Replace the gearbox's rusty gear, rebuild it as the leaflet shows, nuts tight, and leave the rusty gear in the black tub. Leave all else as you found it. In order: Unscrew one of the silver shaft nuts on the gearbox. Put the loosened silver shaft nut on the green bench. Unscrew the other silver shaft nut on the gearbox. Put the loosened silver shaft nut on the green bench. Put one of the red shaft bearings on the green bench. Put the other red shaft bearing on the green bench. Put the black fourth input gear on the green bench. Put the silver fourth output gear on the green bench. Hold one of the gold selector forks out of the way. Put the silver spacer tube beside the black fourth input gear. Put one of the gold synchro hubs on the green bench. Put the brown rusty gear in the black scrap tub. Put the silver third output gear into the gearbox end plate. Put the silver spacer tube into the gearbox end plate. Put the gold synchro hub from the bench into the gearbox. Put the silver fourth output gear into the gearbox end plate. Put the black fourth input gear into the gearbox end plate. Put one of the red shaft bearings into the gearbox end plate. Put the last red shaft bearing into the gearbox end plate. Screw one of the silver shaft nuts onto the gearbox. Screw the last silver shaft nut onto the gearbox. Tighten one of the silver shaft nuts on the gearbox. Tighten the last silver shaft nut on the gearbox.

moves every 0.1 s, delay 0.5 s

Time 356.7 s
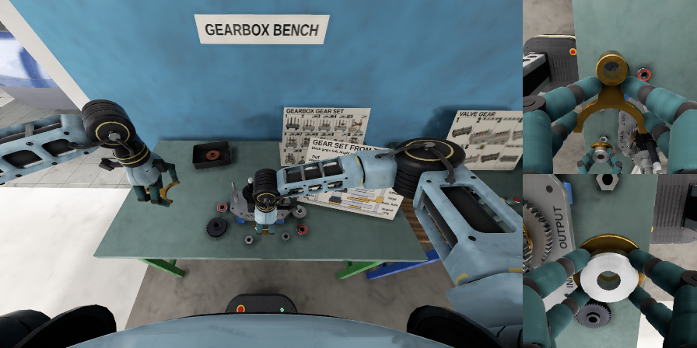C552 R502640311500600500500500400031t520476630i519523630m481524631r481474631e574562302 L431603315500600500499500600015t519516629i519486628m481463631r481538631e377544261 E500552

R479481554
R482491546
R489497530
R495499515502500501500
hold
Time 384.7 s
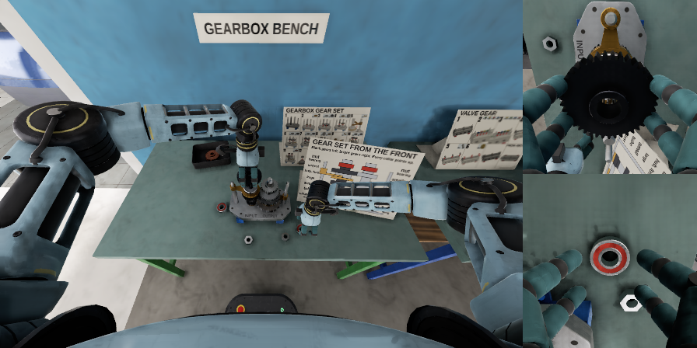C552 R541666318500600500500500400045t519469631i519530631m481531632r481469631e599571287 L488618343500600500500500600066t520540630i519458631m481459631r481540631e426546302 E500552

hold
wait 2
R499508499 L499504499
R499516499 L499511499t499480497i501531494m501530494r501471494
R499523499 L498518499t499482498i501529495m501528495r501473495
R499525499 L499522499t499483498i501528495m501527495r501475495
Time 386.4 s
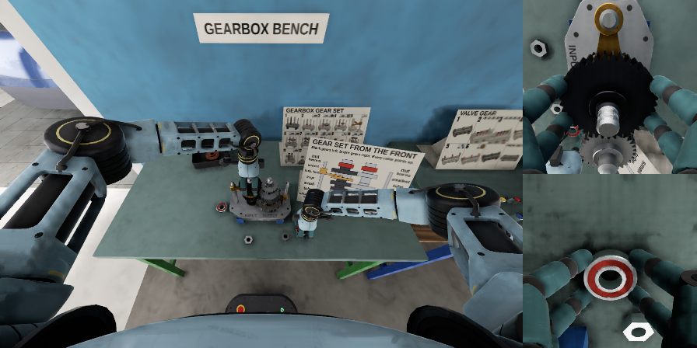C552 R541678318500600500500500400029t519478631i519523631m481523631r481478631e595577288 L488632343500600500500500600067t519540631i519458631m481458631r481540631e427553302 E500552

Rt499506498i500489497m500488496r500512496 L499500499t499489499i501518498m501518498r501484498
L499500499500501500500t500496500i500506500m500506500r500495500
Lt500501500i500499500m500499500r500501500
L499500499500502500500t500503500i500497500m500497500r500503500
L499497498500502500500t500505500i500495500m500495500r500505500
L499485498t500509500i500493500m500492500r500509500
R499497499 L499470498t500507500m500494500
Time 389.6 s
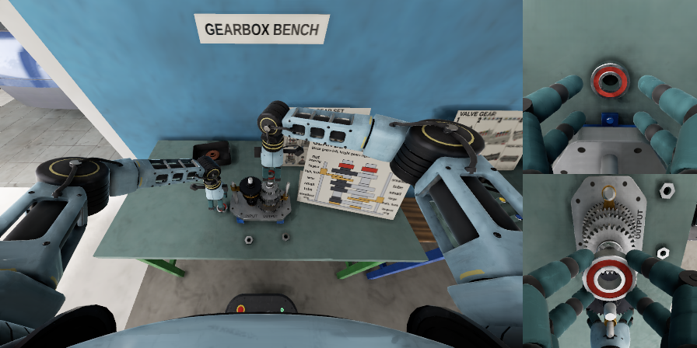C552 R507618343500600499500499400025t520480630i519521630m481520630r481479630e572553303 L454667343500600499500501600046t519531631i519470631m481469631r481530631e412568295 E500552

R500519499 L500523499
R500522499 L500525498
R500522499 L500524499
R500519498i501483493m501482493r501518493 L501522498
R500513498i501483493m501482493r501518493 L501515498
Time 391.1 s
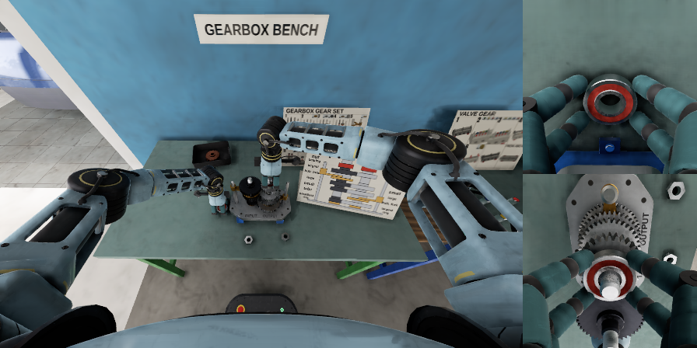C552 R506629343500600500500500400025t519480630i519521630m481521630r481479630e570558303 L454679343500600500500500600037t519527631i519474631m481473631r481526631e417576295 E500552

Ri502482493m502481493r502517494
Ri502482493m502481493r502517494
Ri502482493m502481493r502517494 Li500512496m500511496
Ri502482494m502481493r502517494
Ri502482494m502481493r502517494
R500499499i502482494m502481493r502517494
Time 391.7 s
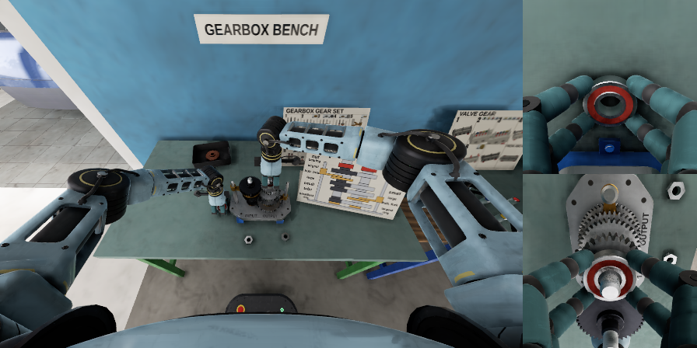C552 R506629343500600500500500400025t519480630i519521630m481521630r481479630e570558303 L454679343500600500500500600027t519521630i519479630m481479630r481522630e417576295 E500552

Ri502482493m502481493r502517494
Ri502482493m502481493r502517494
Ri502482493m502481493r502517494
Rt499508498i501485495m501484495r501515495
R500500499t500504499i501494498m501493498r501506498
R500500499500501500500t500499500i500501500m500501500r500499500
R500500499500502500500t500497500i500503500m500503500r500497500
R500499499t500495500i500504500m500504500r500495500
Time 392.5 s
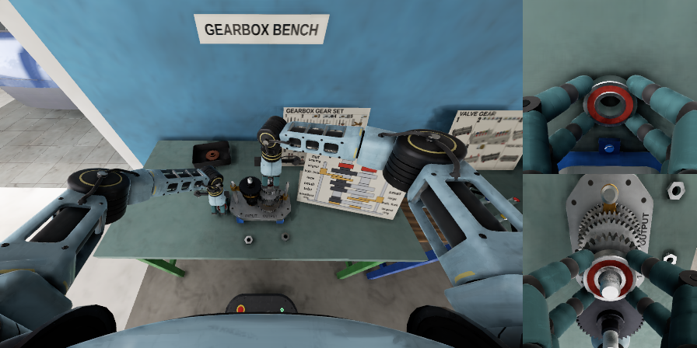C552 R506629343500600500500500400026t519479630i519521630m481521630r481479630e570558303 L454679343500600500500500600027t519521630i519479630m481479630r481522630e417576295 E500552

R500487499t499491500i500508500m500508500r500491500
R500472499t499497501i500503501m500502501r500500501
R502462496500499500500t499504500i500495500m500495499r500505500
R504460491500496500500t500512498i500485497m500484497r500515497
R509470482500490500500t500502500i500499500m500498500r500501500
R514482474500483500500t500501500i500499500m500499500r500501500
R518493467500477500500t500504500i500494499m500494499r500507499
R520501464499474500500t500501500i500499500m500499500r500501500 L501498499
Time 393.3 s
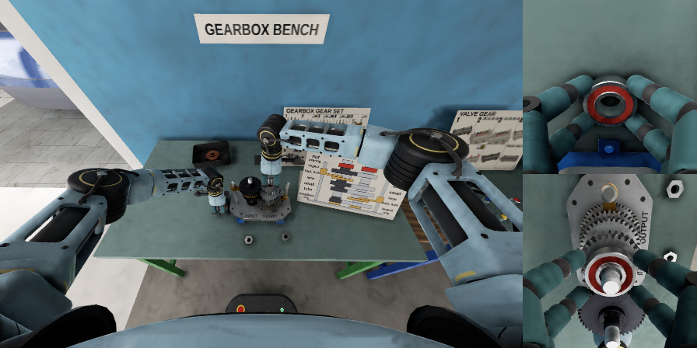C552 R506627343500600500498500400039t519472630i519527630m481527631r481473630e570557303 L454679343500600499500501600027t519521630i519479630m481479630r481522630e417576294 E500552

R519508464499473500500t500506499i500491498m500490498r500509498 L501487498
R518515466499473500500t500498501i500503502m500504502r500496502 L500473499
R515520471499473500500 L500455499
R513524475499473499500r500494502 L501441499i501513495m501512496r501486495
R510528479500473499500 L502432498t499492498i501515495m501514496r501484495
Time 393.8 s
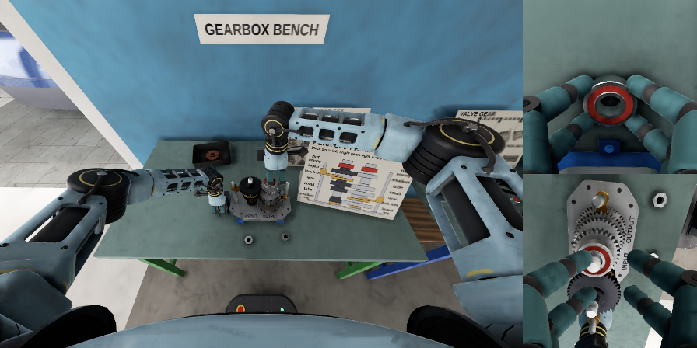C552 R509615338500600501509501400028t518478630i519522630m481521630r481479630e578552302 L454679343500600500500500600027t519521630i519479630m481479630r481522630e417576295 E500552

R509532481500473500500i500501500m500502500 L503428498500500500500t499491497i501517493m501516494r501482493
R509536482500473500500 L503427499t499490497i501518494m501517494r501481493
R509538484500473500500 L504426499m501517494r501481493
R508539483500473500500 L504426499m501517494
R508539484500473500500e503511497 L506427498e492466497
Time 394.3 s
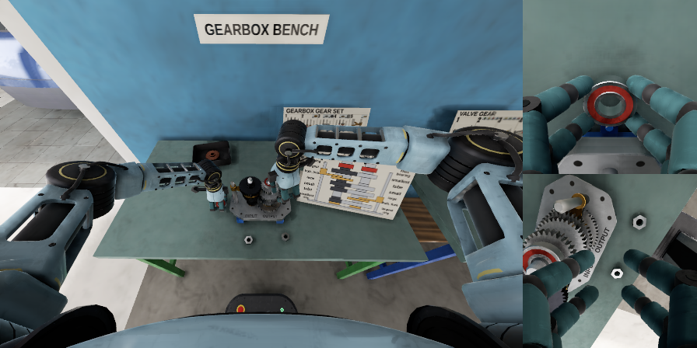C552 R515620326500600500543500410023t518480631i519519631m481519631r481481631e587554298 L454671343500600500500500600027t519521630i519479630m481479630r481522630e412570295 E500552

R508540484500473500500e502513497 L512431498
R508540485500473500500 L522437499
R508540485500473500500 L537452499
R508540486500473500500 L552467499
R507541487500473501500 L563483498
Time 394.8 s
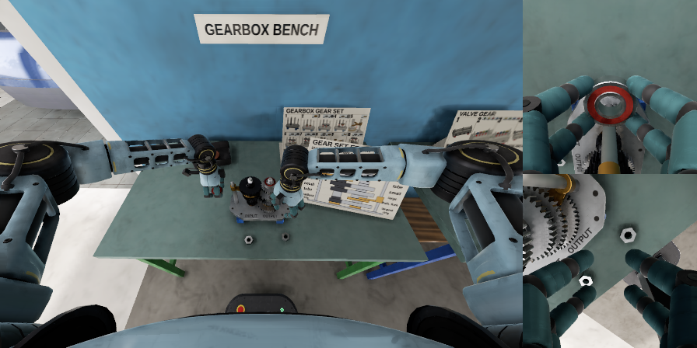C552 R519633320500600500572500431026t518479631i519521631m481521631r481479631e590559296 L455644343500600501500499600026t519521630i519479630m481479630r481521630e404556293 E500552

R506541489500474501500 L568493498
R505540491500475501500 L563500498
R503537494501476500500 L554502498
R501527496501482500500 L536501498
R500516497 L520500498
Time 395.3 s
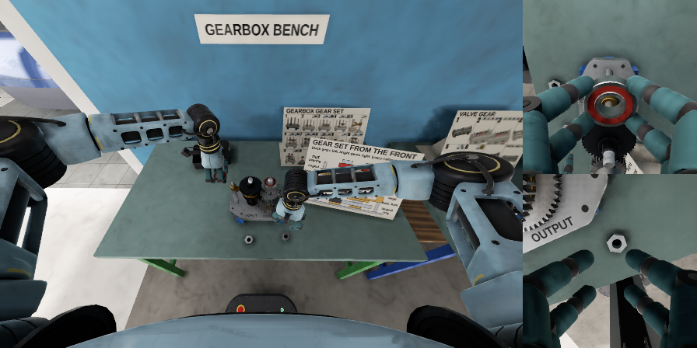C552 R522650314501600500593499464026t518479631i519521631m481521631r481479631e590565296 L464619343500600500500500600026t519521630i519479630m481479630r481521630e407546295 E500552

hold
hold
hold
hold
hold
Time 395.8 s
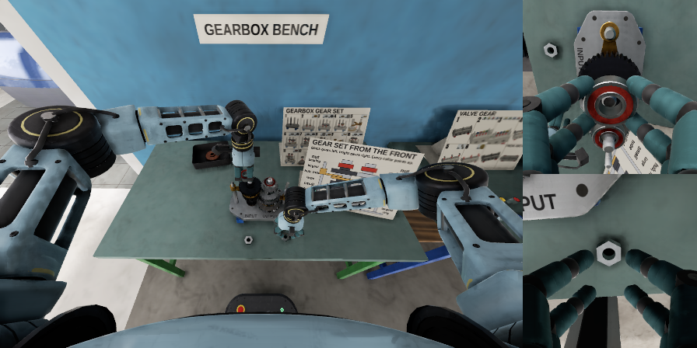C552 R524665311500600500600500496026t518479631i519521631m481521631r481479631e587571295 L486618343499600499500501600026t519521630i519479630m481479630r481521630e424547301 E500552

hold
hold
L499500498
hold
hold
L499499499
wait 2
R500508499500502500500 L499506499
R499517499500503500500 L499513498
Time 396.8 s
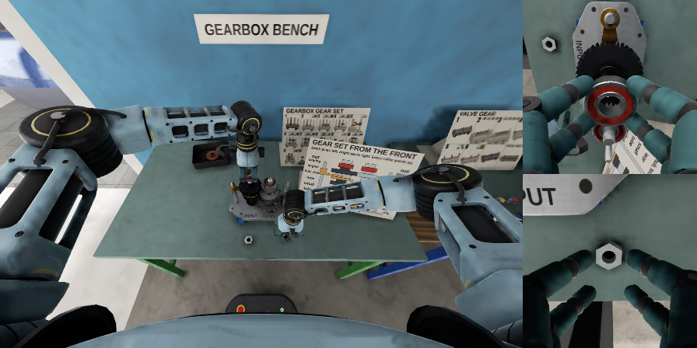C552 R524667311500600500600500500026t518479631i519521631m481521631r481479631e587572295 L488619343500600500500500600026t519521630i519479630m481479630r481521630e426547302 E500552

R499524499500504500500 L499520498
R499526499 L499522498
R500525499 L499522499
R500522499 L500519499
R500516499 L500514498
hold
R500503499
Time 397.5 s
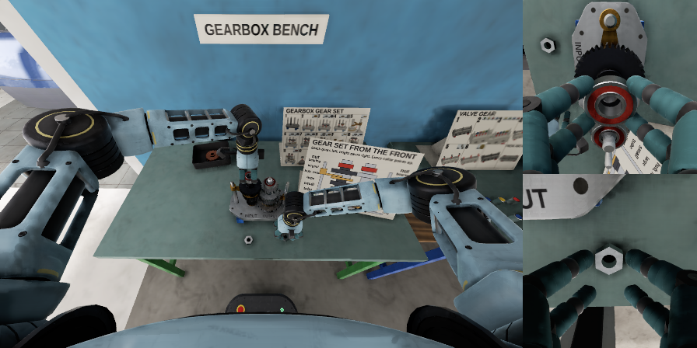C552 R524671311500600500600500498026t518479631i519521631m481521631r481479631e586574295 L488622343500600500500500600026t519521630i519479630m481480630r481521630e426549302 E500552

Rt500505500i500495500m500495500r500505500
hold
Rt500505500i500495500m500495500
Rt500505500i500495500m500495500r500505500
Rt500505500i500495500m500495500r500505500
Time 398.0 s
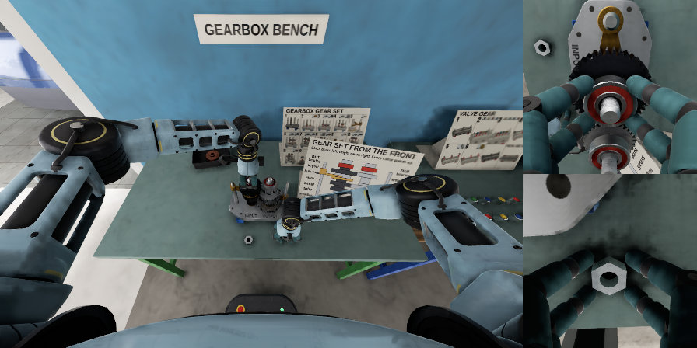C552 R524678311500600500600500496026t518479631i519521631m481521631r481479631e583578294 L488628343500600500500500600026t519521630i519479630m481479630r481521630e427552302 E500552

Rt500505500i500495500m500495500r500505500
Rt500505500i500495500m500495500r500505500
Rt500505500i500495500m500495500r500505500
Rt500505500i500499500m500494500r500501500
Rt500506500m500494500
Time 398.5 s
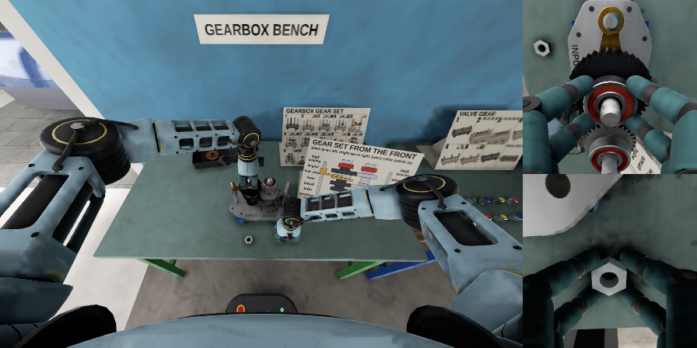C552 R524678311500600500600500496015t518485631i519516631m481517631r481484631e583578294 L488629343500600500500500600026t519521630i519479630m481479630r481521630e427553302 E500552

Rm500493499r500499499
Ri500500499m500492499
Rt500504498i500495498m500494497r500504498
Rt500509496i500487495m500486494r500513496
Rt500514492i500480491m500479489r500520491 Lt499493498i501515495m501513496r501485495
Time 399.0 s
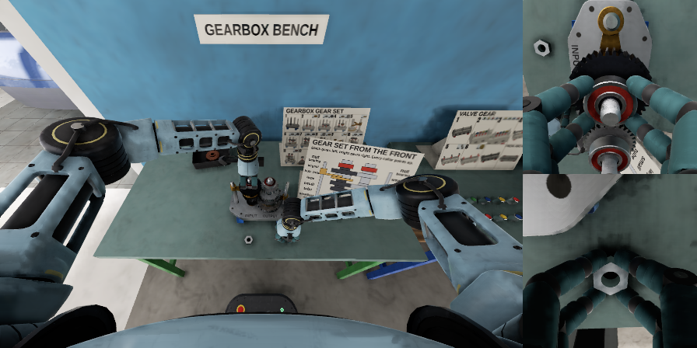C552 R524678311500600500600500496005t518490632i519511632m481513632r481488632e583578294 L488629343500600500500500600026t519521630i519479630m481480630r481521630e427553302 E500552

Rt499515492i500478489m500477488r500521490 Lt500497499i500506498m500505498r500494498
L499499499500501500500t500501500i500499500m500499500r500501500
L499499499500502500500t500503500i500497500m500497500r500503500
Ri500481490m500480489 L499498499t500505500i500495500m500495500r500505500
L500486499500502500500t500508500i500491500m500491500r500508500
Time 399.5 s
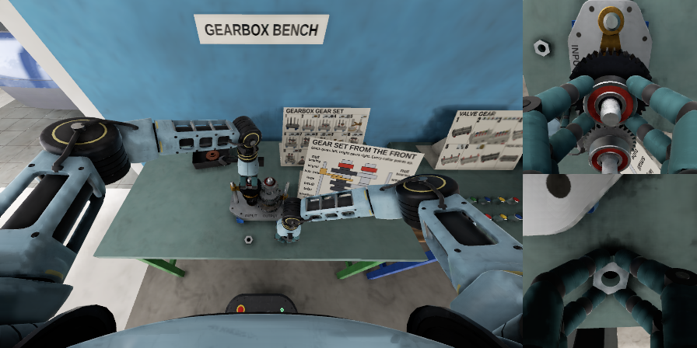C552 R524678311500600500600500496002t519493632i519511631m481511632r481489630e583578294 L488629343500600500500500600026t519521630i519479630m481479630r481521630e427553302 E500552

L500472498t499502501i500500501m500499501r500500501e498483499
L500462495500500500500t499493499i500510498m500510498r500490498e495478498
R499499499 L499461490500497500500t499486497i500521495m500520495r500480495
R499486499e503490503 L498471477500491500500t500496500i500504500m500504500r500496500
R499471499 L497483463500485500500t500500501i500500501m500500501r500499501
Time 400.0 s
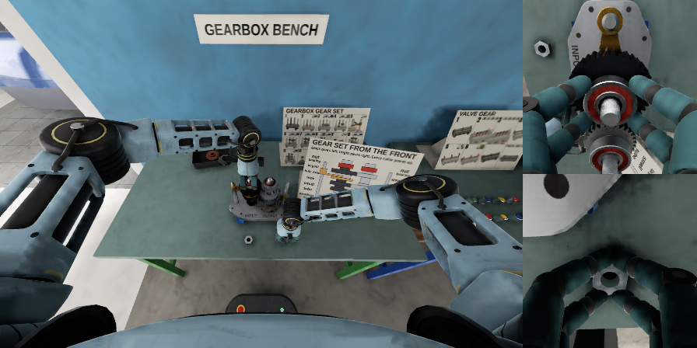C552 R524678311500600500600500496000t520496630i519509630m481508631r481491630e583578294 L488629343500600500501500600032t519524630i519476630m481476630r481524630e426552302 E500552

R499458500500498500500 L497498452500480500500t500497500i500505499m500505499r500495499
R498453501500495500500 L496510447499477500500t500501501i500496502m500496502r500504502
R498457503500489500500 L497521451499475500500
R497462505500482500500 L497530458499474500500
R496467507500477500500 L498539466499474500500
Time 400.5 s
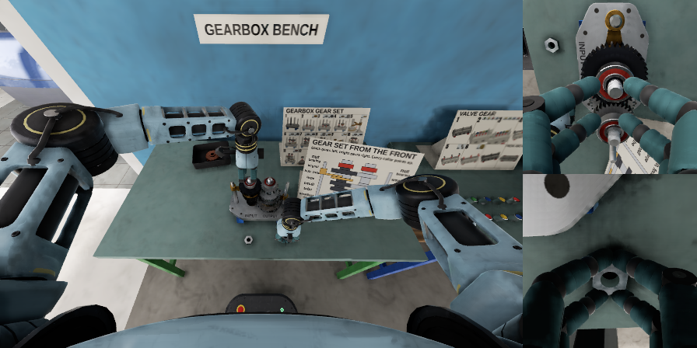C552 R524678311500600500600500496000t520496630i519509630m481508631r481491630e583578294 L488617341500600500499500600016t518518629i519486628m481486628r481515628e424546301 E500552

R495470509500475499500 L498547472499474500500
R495472509500474499500 L499553474499474499500
R495472509499474499500 L498556475500474499500
R494472509499473500500 L498557476500474499500
R494471508500473500500 L498557476500474500500
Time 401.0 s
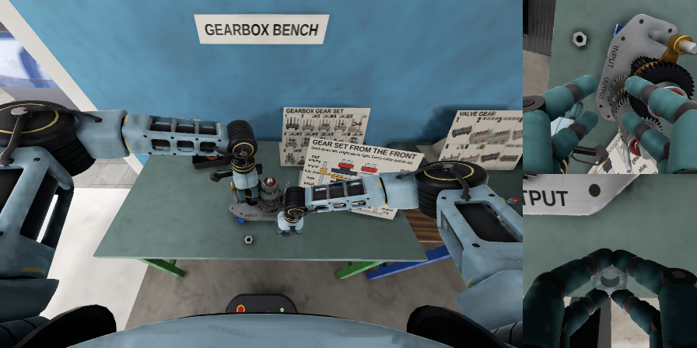C552 R523662312500600500600500505000t520496630i519509630m481508631r481491630e587569296 L487621324500600501470499595024t518521631i519481631m481480631r481520631e417544300 E500552

R494471509500474500500 L499558478500474500500e510532500
R495471509500474500500 L499558481500474500500e512533499
R495472509500474500500 L499554486500476499500
R495472509500474500500 L499547490500480499500
R495472508500474500500 L499533494501486499500
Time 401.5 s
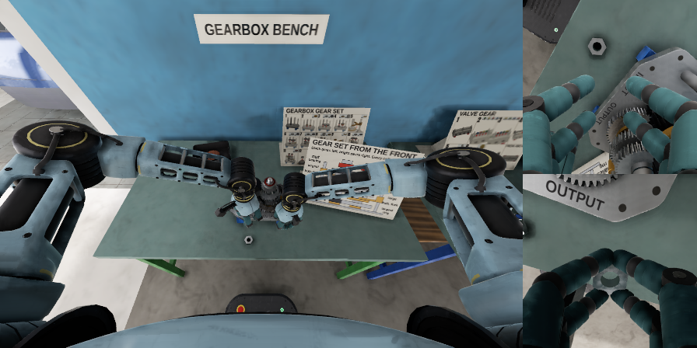C552 R521651315500600500592500539000t520496630i519509630m481508631r481491630e587562297 L487640314500600500439500580026t518521631i519480631m481479631r481521631e418554300 E500552

R495472508500474500500
R495472509500473500500e496484503
R494472509500474500500
R494472509500474500500
R494474510500474500500 L500500499500500500500
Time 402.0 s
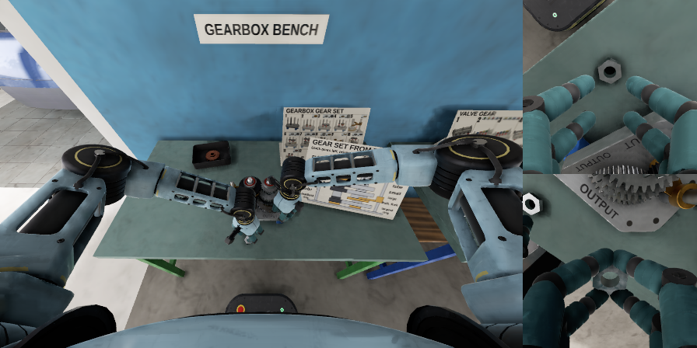C552 R519640319500600500573500568000t520497630i519509630m481508631r481491630e587556298 L486662307500600499417500556026t518521631i519480631m481479631r481521631e422566299 E500552

R494475511500474500500
R493478512500474500500
R492480513500473499500
R492483514500474499500
R491485516500474500500
